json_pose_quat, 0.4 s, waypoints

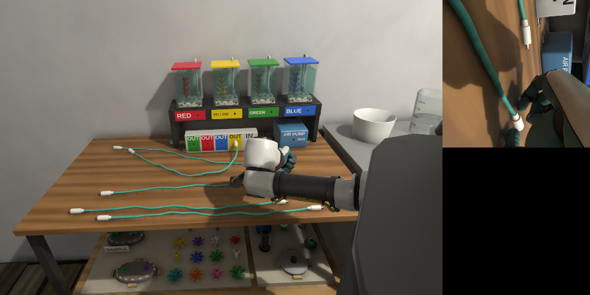R 325 -403 1, -54 -39 -74, 58 -82 0, 14, tips 17 27 106, 17 67 108, 7 43 74, -10 40 66, -22 39 59. Base. Camera 159 251 466, 46 -75 -48, -86 -51 -4
{"arm": {"position": [0.325, -0.403, 0.001], "rotation": [0.110, 0.890, 0.283, -0.341], "gripper": 0.014, "thumb": [0.017, 0.027, 0.106], "index": [0.017, 0.067, 0.108], "middle": [0.007, 0.043, 0.074], "ring": [-0.010, 0.040, 0.066], "little": [-0.022, 0.039, 0.059]}, "base": [0.000, 0.000, 0.000]}

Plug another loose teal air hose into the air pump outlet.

{"arm": {"position": [0.325, -0.402, -0.001], "rotation": [0.109, 0.890, 0.284, -0.341], "gripper": 0.006, "thumb": [0.017, 0.032, 0.106], "index": [0.017, 0.062, 0.108], "middle": [0.006, 0.043, 0.074], "little": [-0.021, 0.039, 0.059]}}
